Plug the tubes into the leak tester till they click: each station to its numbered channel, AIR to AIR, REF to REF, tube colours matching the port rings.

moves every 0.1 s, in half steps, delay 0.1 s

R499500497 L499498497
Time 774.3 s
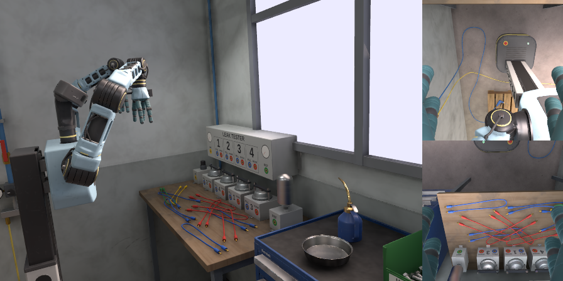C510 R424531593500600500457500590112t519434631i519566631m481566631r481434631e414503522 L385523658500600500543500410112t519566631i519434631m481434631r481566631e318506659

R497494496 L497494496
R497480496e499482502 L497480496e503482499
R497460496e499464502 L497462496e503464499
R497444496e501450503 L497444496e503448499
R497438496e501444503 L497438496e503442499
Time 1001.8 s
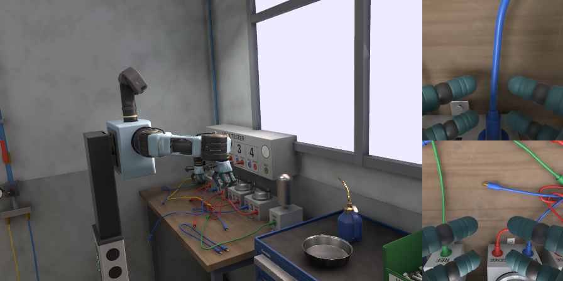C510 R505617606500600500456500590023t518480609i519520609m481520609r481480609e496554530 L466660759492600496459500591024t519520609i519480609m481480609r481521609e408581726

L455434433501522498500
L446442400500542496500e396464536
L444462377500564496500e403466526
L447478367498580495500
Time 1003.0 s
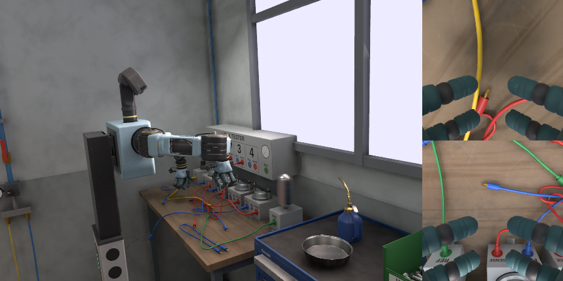C510 R505617606500600500456500590023t518480609i519520609m481520609r481480609e496554530 L447652713500600501546500589023t519520609i519480609m481481609r481520609e378572733

L495506487498504499500
hold
hold
hold
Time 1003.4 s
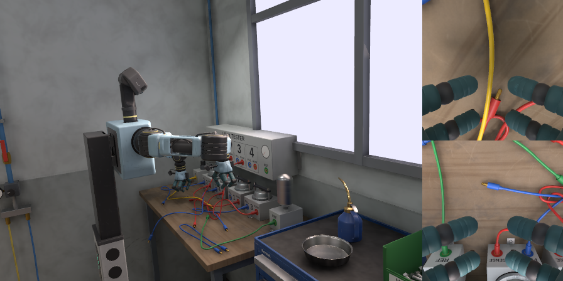C510 R505618606500600500456500590023t518480609i519520609m481520609r481480609e496554530 L446654710500600500549500587023t519520609i519480609m481481609r481520609e378573733

L493522501500502500500
L488544503500504500500
L483562503500506500500
L483566503500506500500
L486564502
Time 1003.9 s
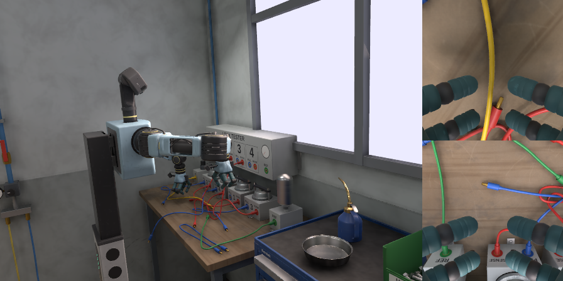C510 R505618606500600500456500590023t518480609i519520609m481520609r481480609e496554530 L445659711500600500550500587023t519520609i519480609m481481609r481520609e378575733

L491556500
L496546500
L498534499
L498522499
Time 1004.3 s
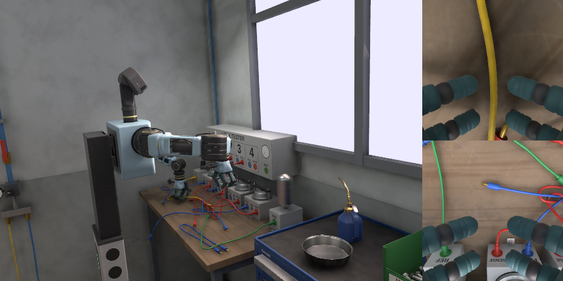C510 R505617606500600500456500590023t518480609i519520609m481520609r481480609e496554530 L443668711499600500552501586023t519520609i519480609m481481609r481520609e379578731

hold
Lt500495500i500505500m500505500r500496500
Lr500496501
Lt500496501r500496501
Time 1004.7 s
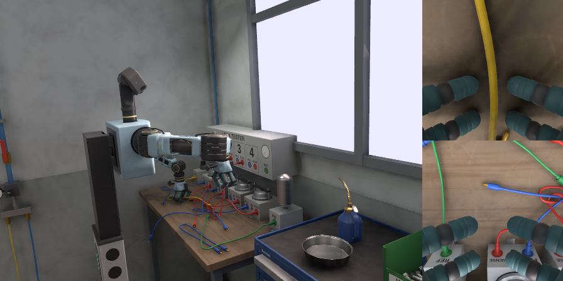C510 R505617606500600500456500590023t518480609i519520609m481520609r481480609e496554530 L443670711500600500552500586021t519519608i519481608m481482608r481519608e379579731

Lt500496501i500504501m500504501r500496501
Lt500496501i500504501m500504501r500496501
L496506498t500496501i500504501m500504501r500496501
Lt500496501i500504501m500504501r500496501
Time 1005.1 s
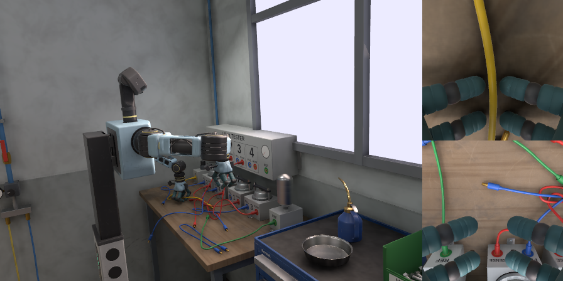C510 R505618606500600500456500590023t518480609i519520609m481520609r481480609e496554530 L444670711500600500552500586009t519512608i519487608m481487608r481514608e379579731

Lt500496501i500504501m500504501r500496501
Lt500496501i500504501m500504501r500496501
Lt500496501i500504501m500504501r500496501
Lt500496501i500504501m500504501r500496501
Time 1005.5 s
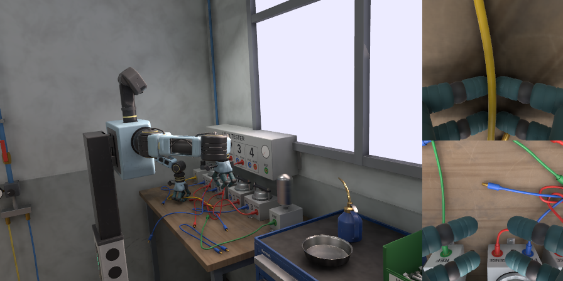C510 R505618606500600500456500590023t518480609i519520609m481520609r481480609e496554530 L443670711500600500552500586000t519507608i519492608m481492608r481509608e379579731

Lt500496501i500504501m500504501r500496501
Lt500501501i500499501m500504501r500496501
Li500499500m500505500r500495500
Lm500505500r500495500
